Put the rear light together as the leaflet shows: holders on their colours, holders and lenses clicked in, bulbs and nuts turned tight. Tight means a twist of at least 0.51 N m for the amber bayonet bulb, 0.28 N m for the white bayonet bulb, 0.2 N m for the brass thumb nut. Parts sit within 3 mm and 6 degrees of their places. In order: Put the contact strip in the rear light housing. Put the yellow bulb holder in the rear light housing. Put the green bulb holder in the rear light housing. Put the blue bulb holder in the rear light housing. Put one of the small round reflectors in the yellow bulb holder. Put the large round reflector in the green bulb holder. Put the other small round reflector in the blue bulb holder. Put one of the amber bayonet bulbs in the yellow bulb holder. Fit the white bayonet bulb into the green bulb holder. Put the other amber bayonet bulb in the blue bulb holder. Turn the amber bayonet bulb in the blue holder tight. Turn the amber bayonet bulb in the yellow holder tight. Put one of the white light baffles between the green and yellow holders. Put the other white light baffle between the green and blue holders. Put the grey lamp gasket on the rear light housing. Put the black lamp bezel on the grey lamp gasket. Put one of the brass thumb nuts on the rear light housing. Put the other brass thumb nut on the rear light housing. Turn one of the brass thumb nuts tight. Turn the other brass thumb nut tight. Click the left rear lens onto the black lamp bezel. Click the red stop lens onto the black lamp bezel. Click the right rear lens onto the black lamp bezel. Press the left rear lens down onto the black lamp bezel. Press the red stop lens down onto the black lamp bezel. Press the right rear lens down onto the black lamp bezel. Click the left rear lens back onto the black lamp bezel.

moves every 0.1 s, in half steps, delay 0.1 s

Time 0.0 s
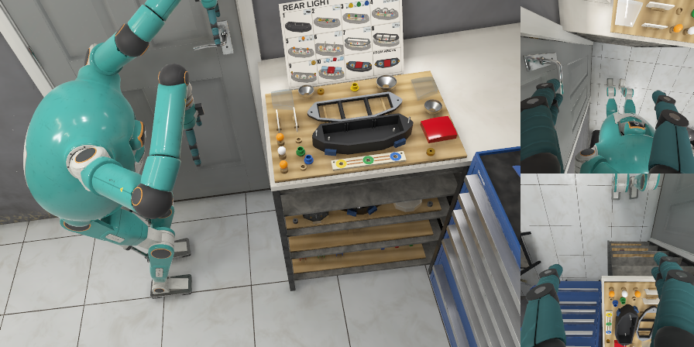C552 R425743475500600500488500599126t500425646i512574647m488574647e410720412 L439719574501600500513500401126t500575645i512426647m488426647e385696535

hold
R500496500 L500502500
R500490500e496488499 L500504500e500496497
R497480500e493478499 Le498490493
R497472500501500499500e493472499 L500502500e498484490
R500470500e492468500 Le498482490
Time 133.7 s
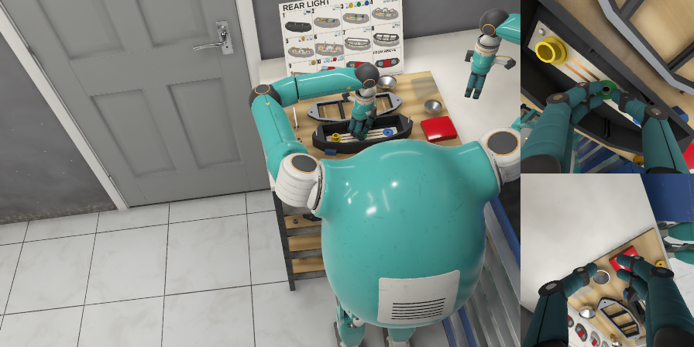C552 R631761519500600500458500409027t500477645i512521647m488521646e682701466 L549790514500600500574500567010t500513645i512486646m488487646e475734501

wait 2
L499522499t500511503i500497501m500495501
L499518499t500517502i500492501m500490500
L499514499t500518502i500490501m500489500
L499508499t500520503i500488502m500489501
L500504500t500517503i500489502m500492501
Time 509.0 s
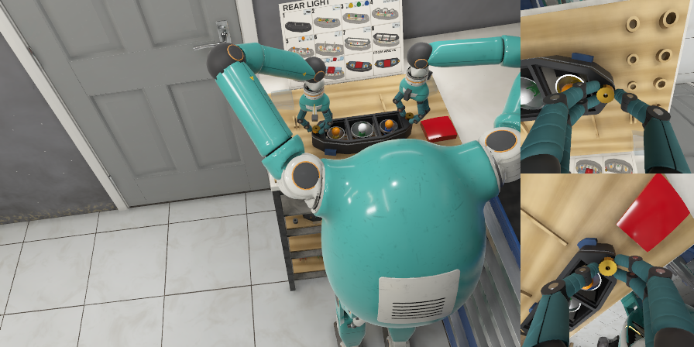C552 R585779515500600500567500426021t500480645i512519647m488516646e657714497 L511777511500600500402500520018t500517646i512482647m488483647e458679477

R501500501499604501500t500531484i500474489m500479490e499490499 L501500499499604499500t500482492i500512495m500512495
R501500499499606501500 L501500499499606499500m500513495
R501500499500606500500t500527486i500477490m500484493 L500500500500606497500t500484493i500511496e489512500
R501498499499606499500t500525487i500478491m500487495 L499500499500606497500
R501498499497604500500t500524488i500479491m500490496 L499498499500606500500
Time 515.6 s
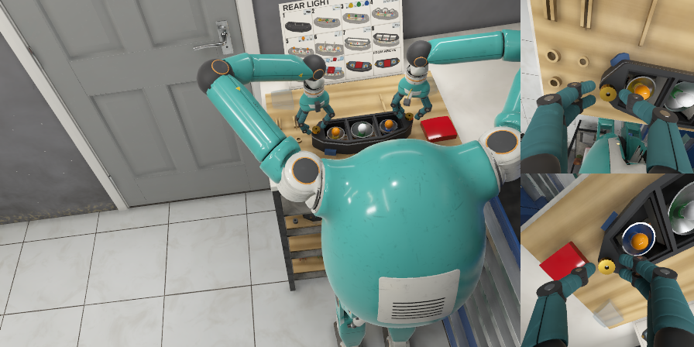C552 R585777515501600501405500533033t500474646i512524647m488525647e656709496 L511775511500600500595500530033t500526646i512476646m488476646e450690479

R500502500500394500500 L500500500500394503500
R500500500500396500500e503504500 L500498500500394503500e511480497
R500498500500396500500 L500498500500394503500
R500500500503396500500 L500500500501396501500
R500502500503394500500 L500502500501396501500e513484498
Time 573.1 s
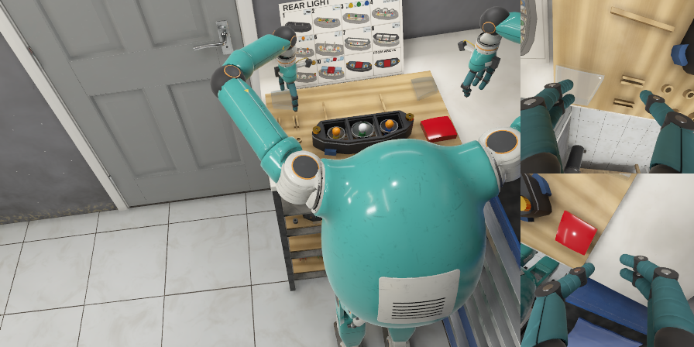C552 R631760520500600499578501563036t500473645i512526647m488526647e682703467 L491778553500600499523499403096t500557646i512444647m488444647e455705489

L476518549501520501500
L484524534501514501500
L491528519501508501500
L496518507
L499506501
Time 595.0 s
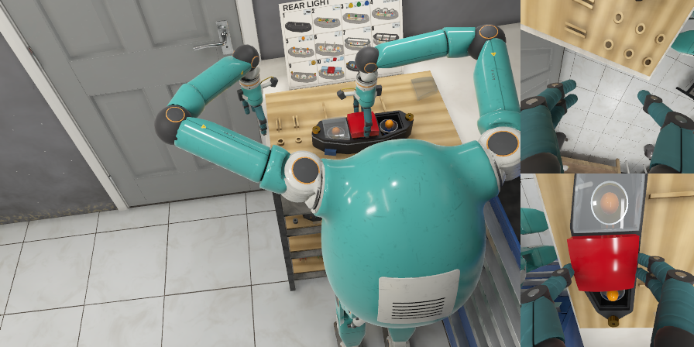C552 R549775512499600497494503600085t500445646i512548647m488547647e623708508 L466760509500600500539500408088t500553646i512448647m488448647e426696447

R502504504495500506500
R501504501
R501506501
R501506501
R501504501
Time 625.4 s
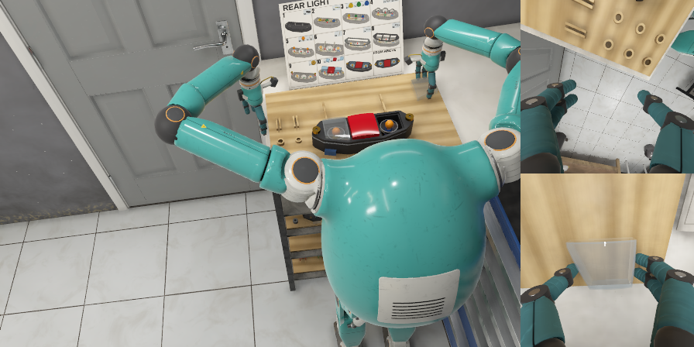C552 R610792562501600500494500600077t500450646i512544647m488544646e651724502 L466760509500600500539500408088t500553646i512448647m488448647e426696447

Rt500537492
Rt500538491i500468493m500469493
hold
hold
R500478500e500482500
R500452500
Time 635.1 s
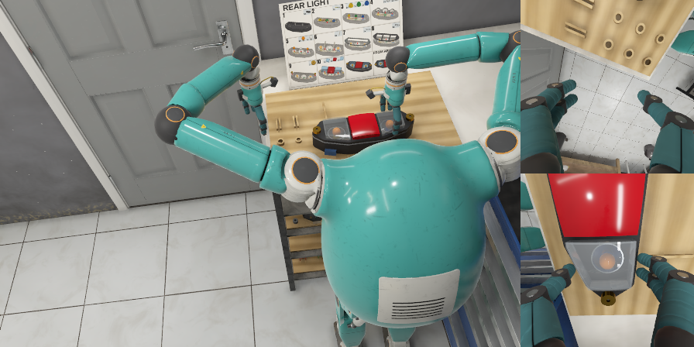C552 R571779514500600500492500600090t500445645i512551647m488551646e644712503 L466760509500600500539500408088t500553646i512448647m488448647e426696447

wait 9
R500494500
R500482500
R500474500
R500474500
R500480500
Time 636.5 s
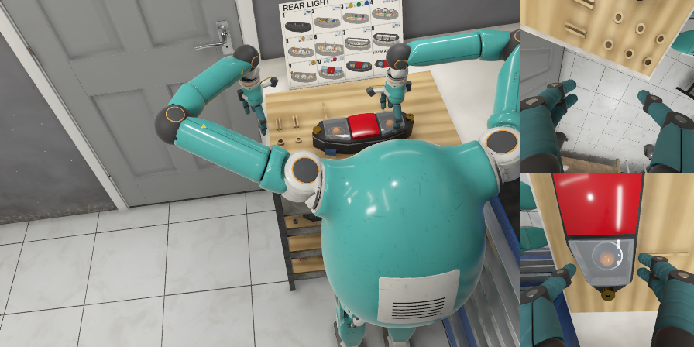C552 R571776515500600500492500600089t500446645i512552647m488552646e644711503 L466760509500600500539500408088t500553646i512448647m488448647e426696447

R500490500
hold
hold
R520494502 L521504501500504500500t500502500i500498500m500498500
R544488506 L544506503500506500500
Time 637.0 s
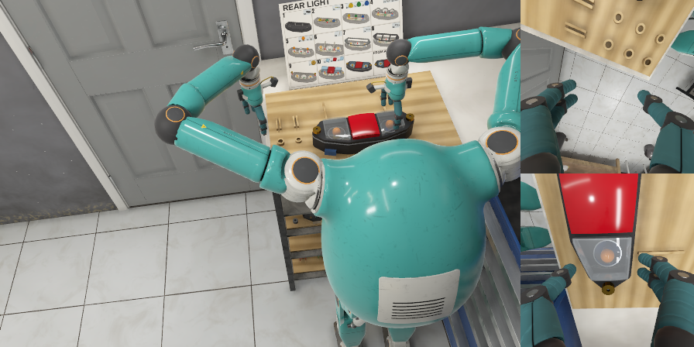C552 R571773514500600500492500600089t500446645i512552647m488552646e644710503 L466760509500600500539500408088t500553646i512448647m488448647e426696447

R568484506e558486467 L568508503500510500500
R584480507 L585512506500514500500
R591476508 L594514505500514500500
R595478507 L596516505499514499500
R596476508 L596514505499514499500e549486565
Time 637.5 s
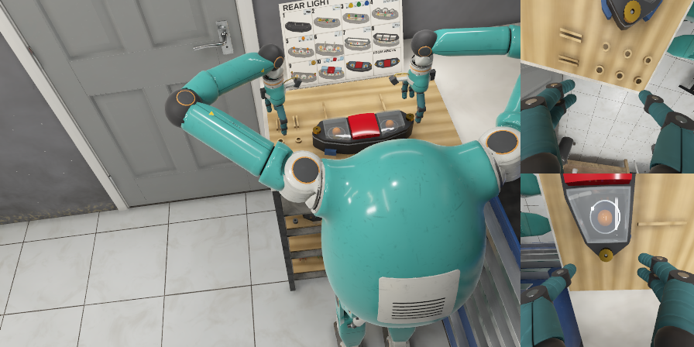C552 R590768516500600500492500600089t500446645i512552647m488552646e660707493 L485762510499600500529500404091t500555646i512447647m488447647e432693460

R595476510 L596514505501514499500e556486563
R594476508 L596514505501516499500e562490563
R594474508 L595512507501516499500e564494560
R594476508 L592514507500514500500e568498559
R588480508 L586516504500512500500e568502553
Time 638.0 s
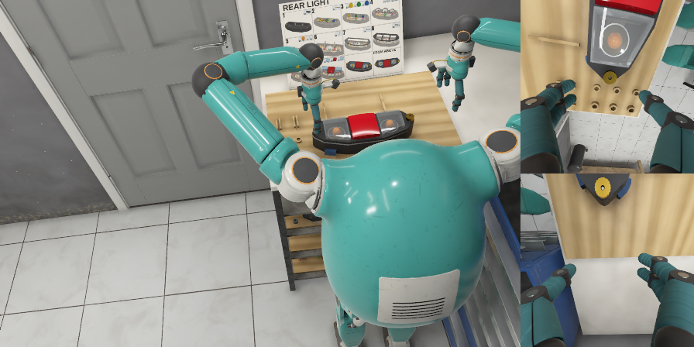C552 R616762518500600499492501600089t500446645i512552647m488552646e677705476 L512766512500600500515500401091t500555646i512447647m488447647e449691478

R565496506 L565522503500510500500e551506539
R540510504501500499500 L538526503501506499500e529510524
R517510502 L514518502
hold
L499500499
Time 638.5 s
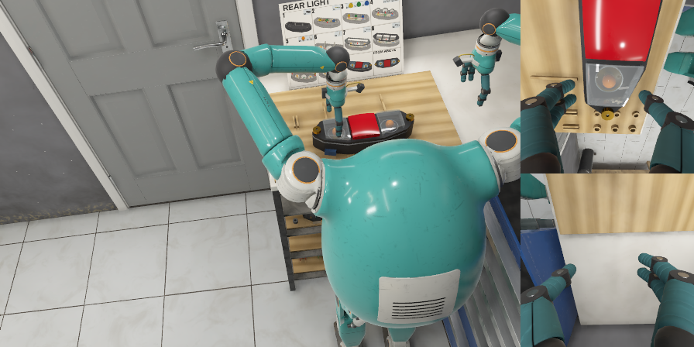C552 R632761519500600500491500600089t500446645i512552647m488552646e683704467 L527772513499600500507500400091t500555646i512447647m488447647e461692487

hold
hold
hold
L500506494
L501514490501502499500
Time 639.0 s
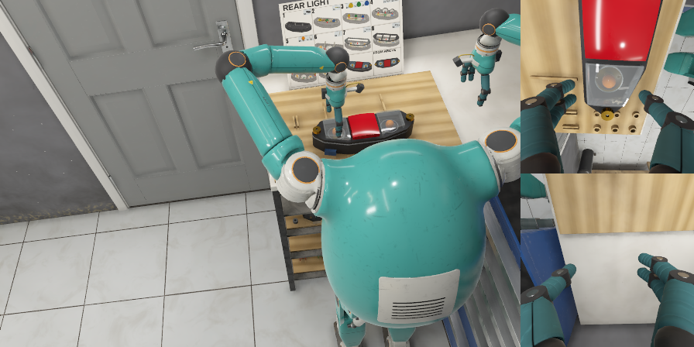C552 R632761519501600500492500600089t500446645i512552647m488552646e683704467 L527772513500600500508500400091t500555646i512447647m488447647e460692487

L501518493
L500518497
L499518499
L500518500
hold
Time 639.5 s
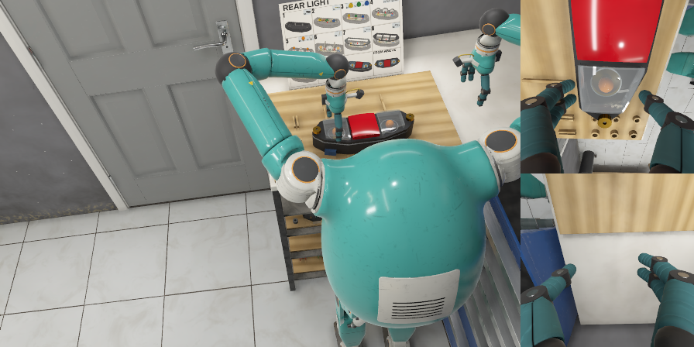C552 R632761519501600500492500600089t500446645i512552647m488552646e683704467 L527777512500600501507501400091t500555646i512447647m488447647e460694488

hold
L500500500
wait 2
Lt500490500i500507500m500508500
Lt500486500i500511500m500512500
Lt500488500i500511500m500512500
Lt500498500i500504500m500505500
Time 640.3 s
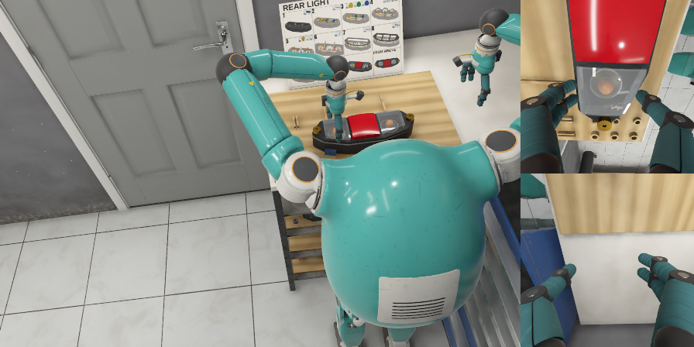C552 R632761519501600500492500600089t500446645i512552647m488552646e683704467 L527777512500600501507501400078t500548646i512452647m488452647e460695489

Li500504500m500505500
Lt500483499i500515499m500516499
Lt500469494i500526496m500526496
Lt500465492i500528495m500528495
Lt500462490i500531494m500532494
hold
Li500532494
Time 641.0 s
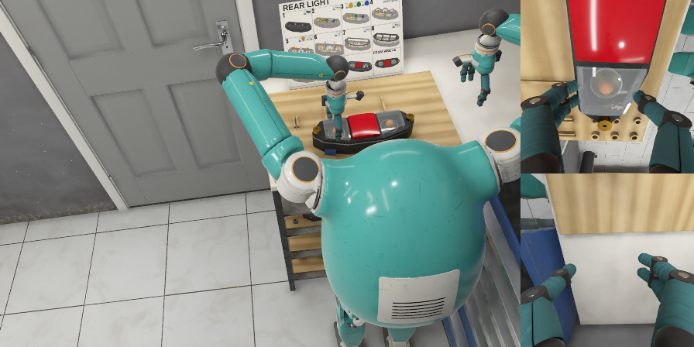C552 R631761519501600500492500600089t500446645i512552647m488552646e683704467 L527777512500600501506501400072t500545645i512455647m488456647e460695488

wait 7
L501504499
L500508500
R500500500 L500510500
L500514500
hold
hold
hold
Lt500464491i500531494
hold
hold
L500508500t500465492i500529495m500530494
L500504500
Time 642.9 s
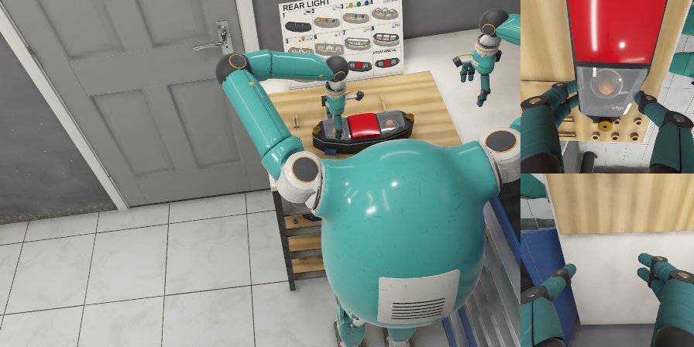C552 R631761519501600500492500600089t500446645i512552647m488552646e683704467 L527778512500600502506501400072t500545645i512456646m488456646e460695489

L500500500
L500496500
L500492500
L500490500
L500490500
hold
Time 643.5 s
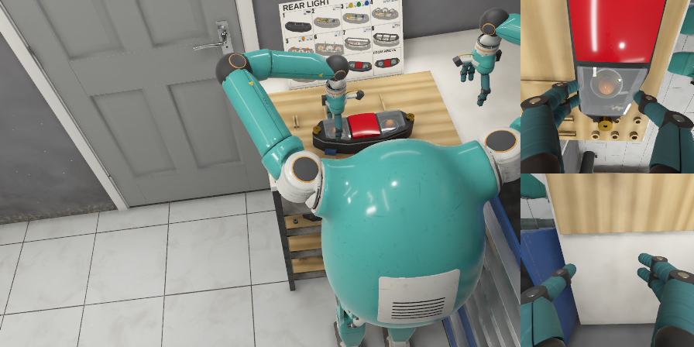C552 R632761519500600500492500600089t500446645i512552647m488552646e683704467 L527777512500600501506501400072t500545645i512456646m488456646e460695488

hold
hold
hold
hold
hold
hold
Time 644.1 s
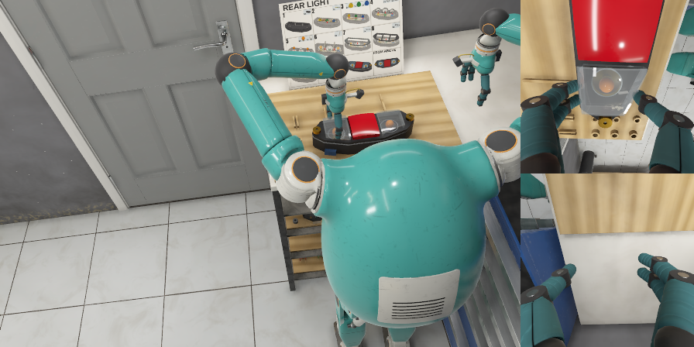C552 R631761519500600500492500600089t500446645i512552647m488552646e683704467 L527776512500600501507501400072t500545645i512456646m488456646e460694488

L500484500
L500470500e498482490
L500474500e500484492
L500490500e501490496
L500510500e503502503
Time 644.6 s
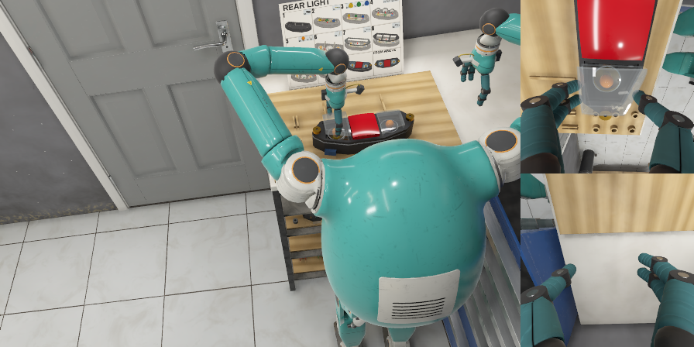C552 R631761519500600500492500600089t500446645i512552647m488552646e683704467 L527771512500600501507501400072t500545645i512456646m488456646e460692487

L501520501
L500516500
hold
hold
hold
hold
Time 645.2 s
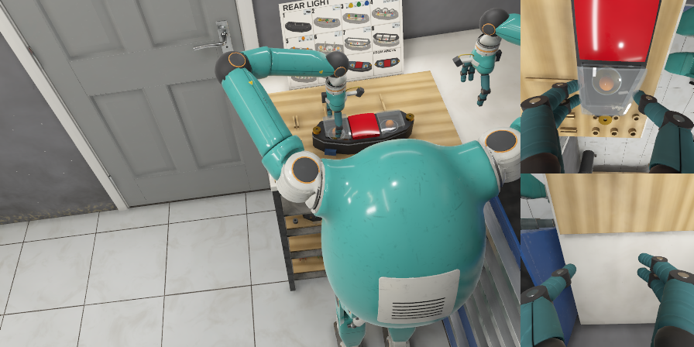C552 R631761519501600500492500600089t500446645i512552647m488552646e683704467 L527774512500600501507501400072t500545645i512456646m488456646e460693487

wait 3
L500502500499500501500
L500502500494500503500
L500502500493500504500
L500502500493502504500
L500502500493502504500
L500504500
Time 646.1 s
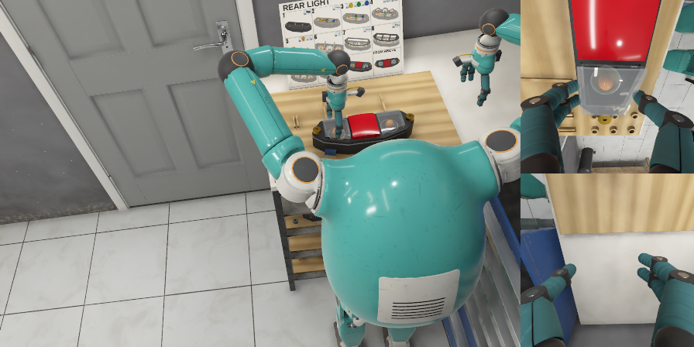C552 R632761519501600500492500600089t500446645i512552647m488552646e683704467 L527775512497600497506497400072t500545645i512456646m488456646e462694489

L500506500499500501500
L500508500
L501506501
L503502503
L504500504
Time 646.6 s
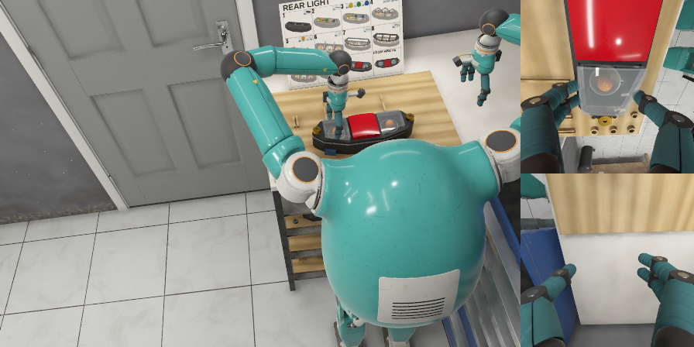C552 R631761519501600500492500600089t500446645i512552647m488552646e683704467 L527776512496600495506495400072t500545645i512456646m488456646e463694490

L504500504
L501500501501500499500
L500502500503500497500
L500504500504500496500
L500504497505500494500
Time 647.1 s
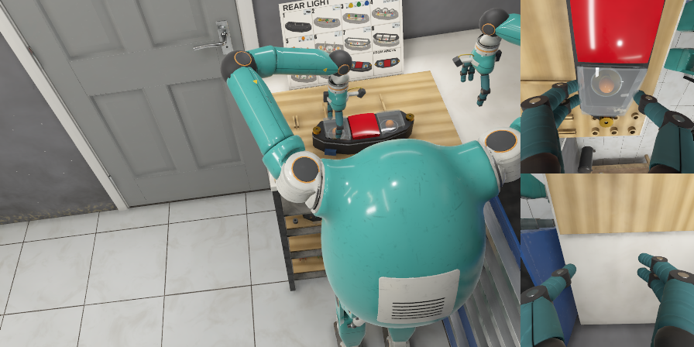C552 R631761519501600500492500600089t500446645i512552647m488552646e683704467 L527776512497600495506496400072t500545645i512456646m488456646e463695490

L500504497507500496500
L500504497506498497500
L499504499504498496500
L499504499504500496500
hold
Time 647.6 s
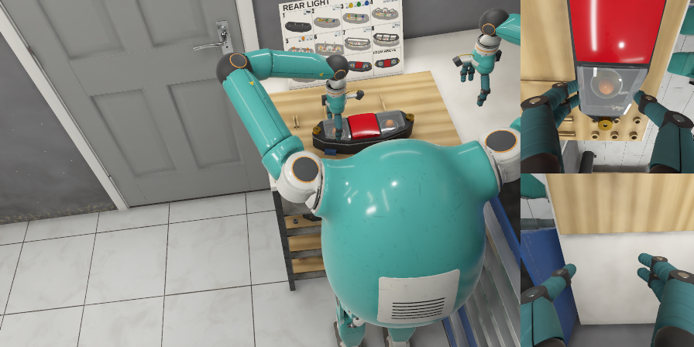C552 R631761519500600500492500600089t500446645i512552647m488552646e683704467 L527777512501600500507500400072t500545645i512456646m488456646e460695488

hold
Lt500466493m500529495
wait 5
L500506500
L500510500
L500512500
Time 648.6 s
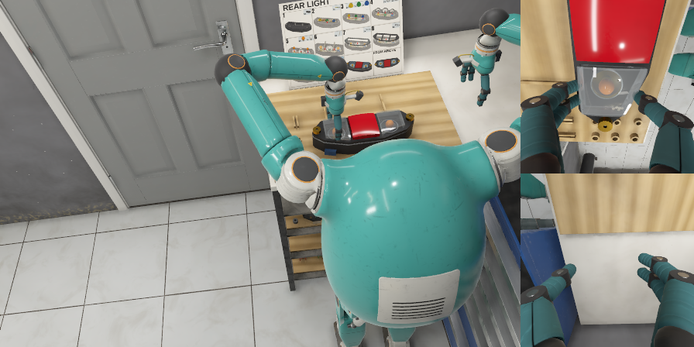C552 R631761519501600500492500600089t500446645i512552647m488552646e683704467 L527778512502600502506502400072t500545645i512456646m488456646e459695488

L500514500
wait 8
L500512500
L500508500
L500506500
L500502500
L501500499
L501498499
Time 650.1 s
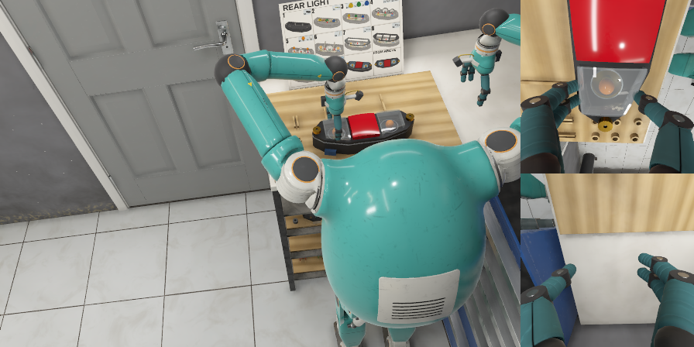C552 R631761519501600500492500600089t500446645i512552647m488552646e683704467 L527778512502600502506501400072t500545645i512456646m488456646e459695488

hold
L500498500
hold
hold
hold
hold
hold
Lt500465493
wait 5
L500500500t500481498i500515499m500515499
L500502500t500499500i500500501m500500501
Lt500501500i500499500m500499500
Lt500502500i500498500m500498500
Lt500503500i500497500m500497500
Lt500506500i500493500m500493500
Lt500506500i500494500m500494500
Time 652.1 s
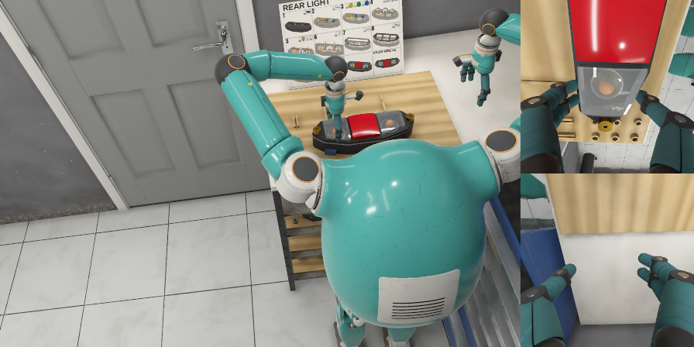C552 R631761519501600500492500600089t500446645i512552647m488552646e683704467 L527778512502600502506502400080t500550645i512453647m488453647e459695488

Lt500503501i500496500
hold
L500498500t500499500
L500488500
L500478500
L500474500
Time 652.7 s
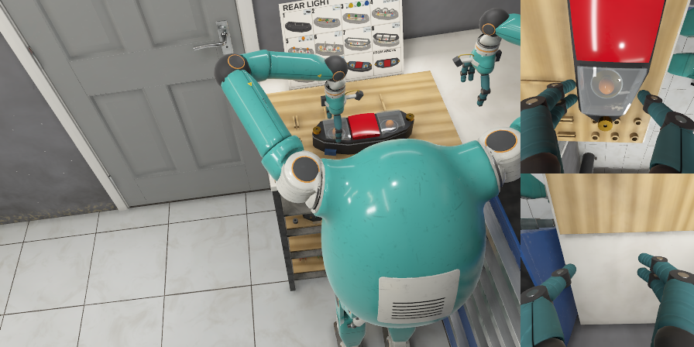C552 R631761519501600500492500600089t500446645i512552647m488552646e683704467 L527777512502600502506501400088t500553645i512448647m488448647e459695488

L501474499
L500484500
hold
L500500500
hold
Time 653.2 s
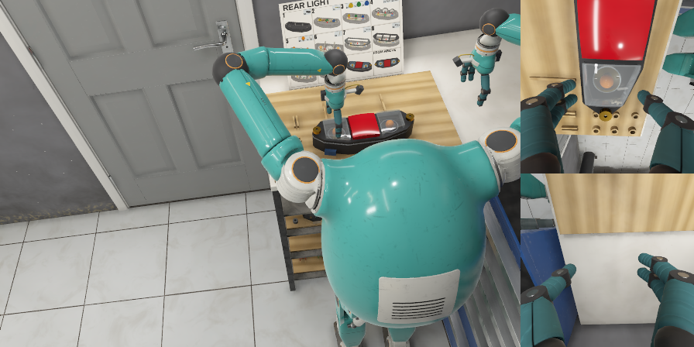C552 R631761519501600500492500600089t500446645i512552647m488552646e683704467 L527772512502600502506501400088t500553645i512448647m488448647e459693486

hold
L525498499499500501500t500507500i500493500m500493500e526490510
L554494501e553488522
L579488503499498501500e573490530
L591488503499498501500
L575502502
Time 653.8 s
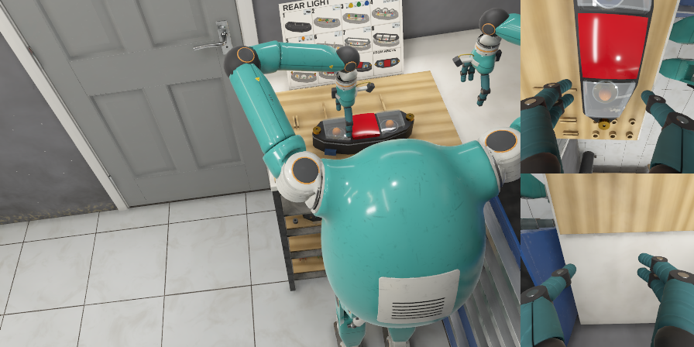C552 R631761519501600500492500600089t500446645i512552647m488552646e683704467 L537770512501600501507501400101t500559645i512442647m488442647e469691491

L550512500500500500500
L523512499
L506504500500500500500
hold
hold
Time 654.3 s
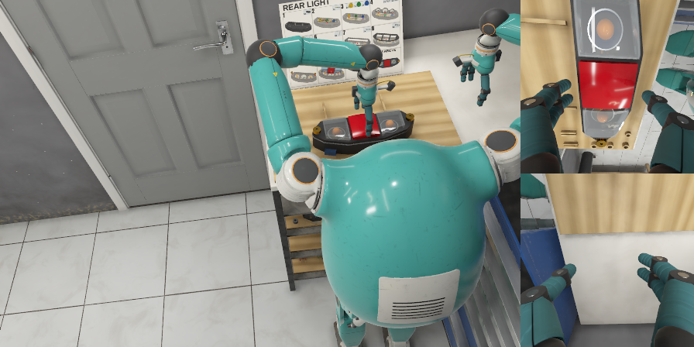C552 R632761519500600500492500600089t500446645i512552647m488552646e683704467 L549771512500600500507500400102t500560645i512441647m488441647e480692495

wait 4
L500508497503500500500
L497516494504500498500
L498520496
L499518499
L500518500
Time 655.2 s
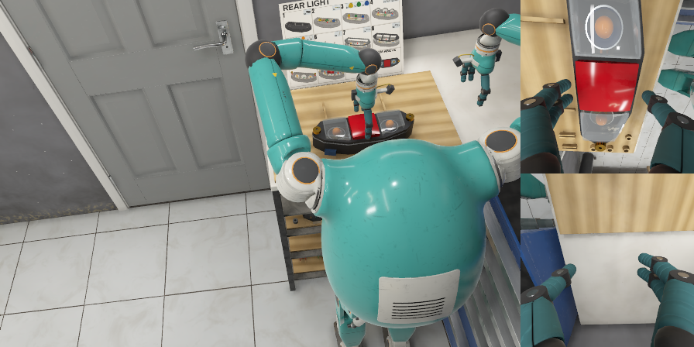C552 R631761519500600500492500600089t500446645i512552647m488552646e683704467 L549774511501600502507502400102t500560645i512441647m488441647e479693495

L500516500
L500510500
hold
hold
Lt500494500i500503500m500504500
Lt500488500i500511500m500511500
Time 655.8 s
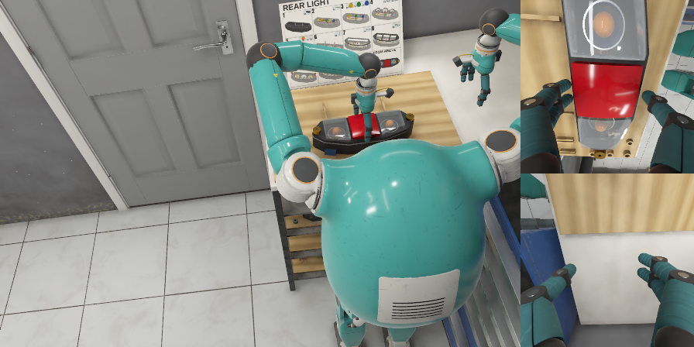C552 R631761519501600500492500600089t500446645i512552647m488552646e683704467 L549777511501600502507502400101t500560645i512441647m488441647e480695496

Lm500511500
Lt500500501i500499500m500501500
Lt500495501i500503501m500504501
Lt500485500i500510501m500511501
Lt500478498i500516500m500517500
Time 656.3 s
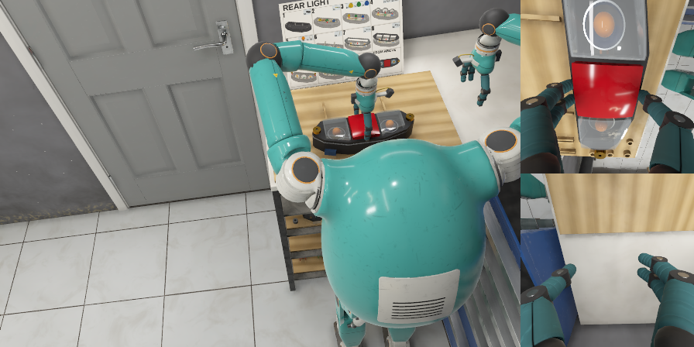C552 R631761519501600500492500600089t500446645i512552647m488552646e683704467 L549777511501600502507502400086t500551646i512447647m488448647e480695496

hold
Lt500479498i500518499m500520499
hold
hold
Lt500478498m500519499
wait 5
L500496500
hold
hold
L501496499503500500500
hold
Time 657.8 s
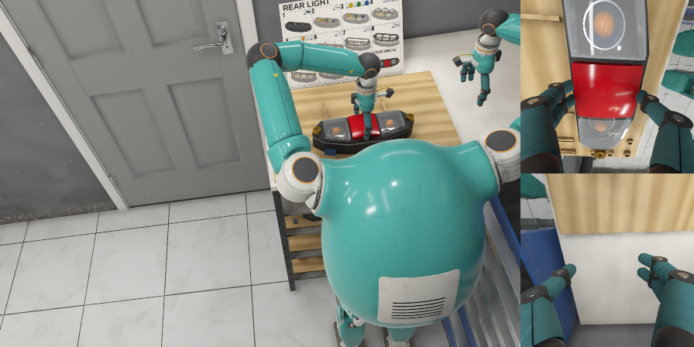C552 R631761519501600500492500600089t500446645i512552647m488552646e683704467 L549777511501600502507502400083t500549646i512449647m488449647e480695496

hold
L500498500500500500500
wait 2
Lt500483499i500513500m500514500
L500500500t500494500i500504500m500505500
Lt500501500i500499500m500499500
Lt500502500i500498500m500498500
Lt500503500i500497500m500497500
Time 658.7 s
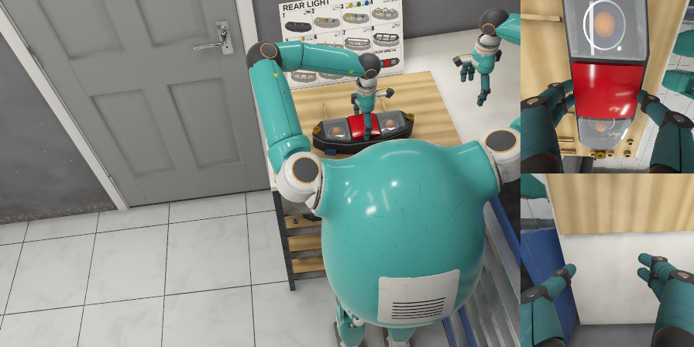C552 R631761519501600500492500600089t500446645i512552647m488552646e683704467 L549777511501600502507502400086t500551646i512448647m488448647e480695496

L499498499t500503500i500496500m500496500
L499488499t500503500i500497500m500497500
L500478500t500504500i500499500m500499500e500482492
L500472500
L500472500m500499500
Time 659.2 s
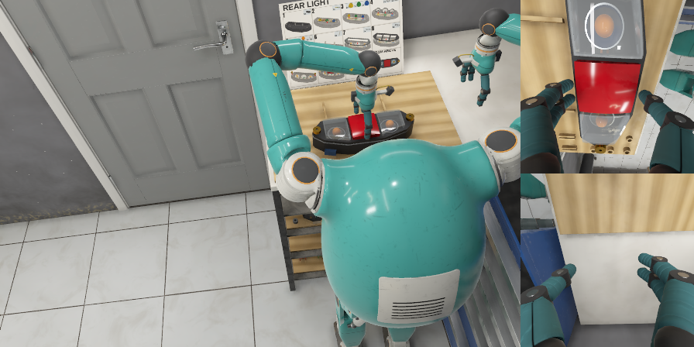C552 R631761519500600500492500600089t500446645i512552647m488552646e683704467 L549774511501600503507503400094t500556646i512445647m488445647e479693495

L500486500i500500499
hold
hold
R486500498500488500500t500508500i500496500m500495500 L483500501i500499500
R469502495500474500500t500516500i500488500m500488500 L463500501
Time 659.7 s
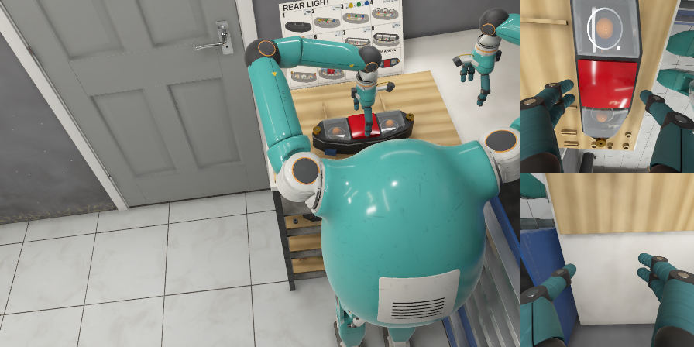C552 R631761519500600500491500600089t500446645i512552647m488552646e683704467 L548771511501600502507502400096t500557646i512445647m488444647e479691494

R452504496500462500500t500514500i500488500m500488500 L452500502497500500500
R440506496500454500500t500508500i500488500m500488500 L448500500
R436506495500450500500i500488500m500488500 L445500500
R436506492500448500500t500502500i500488500m500488500e470500541 L446500502499500501500
R436506492500448500500t500510500i500488500m500488500e467498541 L452500502
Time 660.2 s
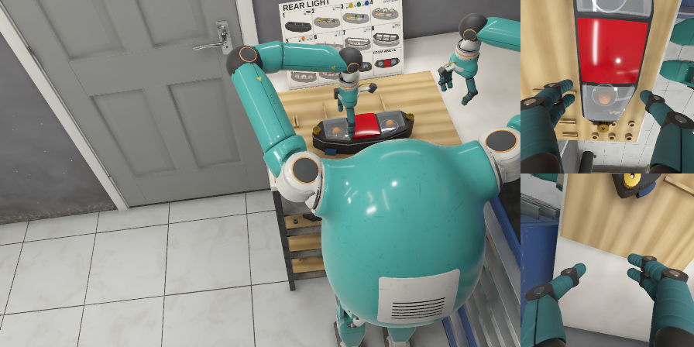C552 R617762518501600500452501588057t500461645i512535647m488535647e678706475 L535771512501600501507501400096t500557646i512444647m488444647e467692490

R435506494500450500500t500512500i500488500m500488500 L460500501497500500500
R435508494500448500500t500512500i500495500m500495500 L477502501
R435506494501448501500t500510500i500495500m500495500 L493500502
R438508494500448500500t500504500i500497500m500496500
R436508492500448500500t500504500m500497500
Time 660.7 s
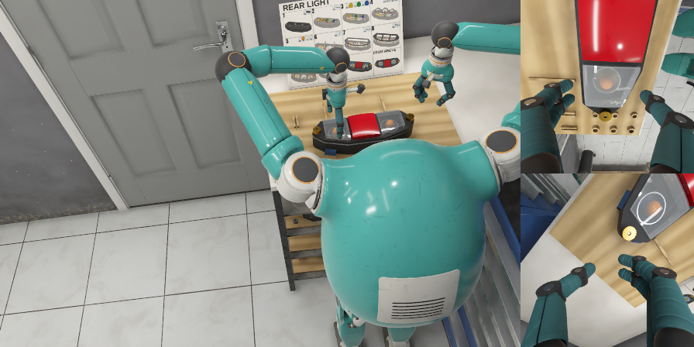C552 R599764516501600500416500554031t500476645i512523647m488523647e668707487 L528771512500600500507500400096t500557646i512444647m488444647e460692487

R435506494500448500500t500505499i500495499m500496499
R435506494500448500500t500502500i500499500m500499500
R436506495500450503500t500504499i500496499m500496499e450504533
R439508495500454503500t500499500i500501500m500501500e450502530
R443514493500466500500 Le504492498
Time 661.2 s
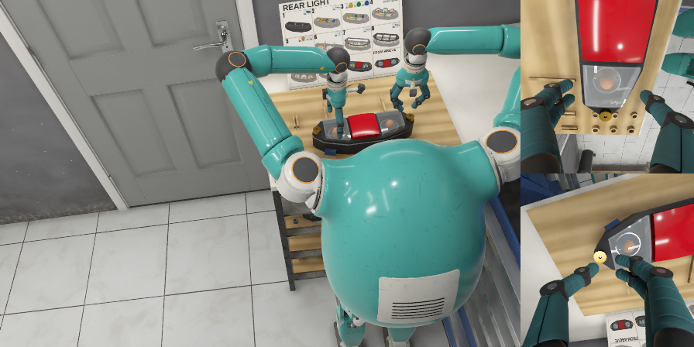C552 R581766515500600500400500508022t500480645i512519646m488519646e654709497 L528771512500600500507500400096t500557646i512444647m488444647e461692487

R447520495500478500500t500498501m500502501
R456522497
R466524498500498500500
R480514498 L500500500
R493504499
